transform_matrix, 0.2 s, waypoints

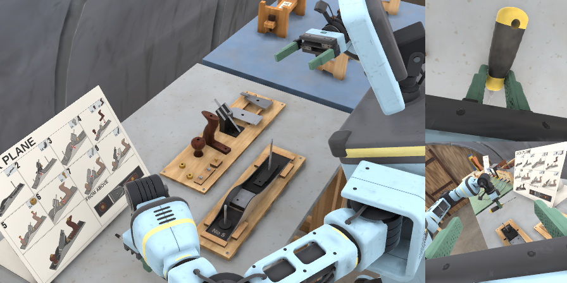R 394 -93 346, 31 94 -15, 90 -34 -27, 110. L 470 416 59, 0 0 -100, 16 99 0, 27. Base. Camera -51 990 1025, 42 -66 -63, -84 -54 0
right matrix: 0.303 0.902 0.308 0.394 0.049 -0.337 0.940 -0.093 0.952 -0.270 -0.146 0.346; gripper: 0.110
left matrix: -0.988 0.157 -0.005 0.470 0.157 0.988 -0.003 0.416 0.004 -0.004 -1.000 0.059; gripper: 0.027
base: 0.000 0.000 0.000

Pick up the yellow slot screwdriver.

right matrix: 0.304 0.902 0.308 0.394 0.049 -0.337 0.940 -0.094 0.952 -0.271 -0.146 0.345
left matrix: -0.999 0.048 0.006 0.486 0.048 0.998 -0.043 0.391 -0.008 -0.043 -0.999 0.099; gripper: 0.000
